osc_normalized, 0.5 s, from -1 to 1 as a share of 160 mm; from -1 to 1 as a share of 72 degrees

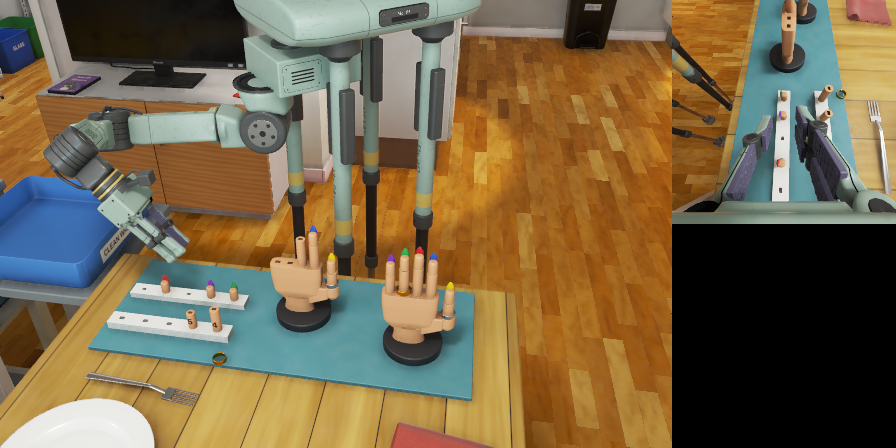R 529 266 954, -52 40 -75, 61 79 1, 29. Base. Camera 683 1257 1622, -37 -74 -55, -88 47 -3

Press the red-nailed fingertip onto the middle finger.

[0.219, -0.196, -0.434, 0.000, 0.008, -0.019, 0.52, 0.000, 0.000, 0.000]
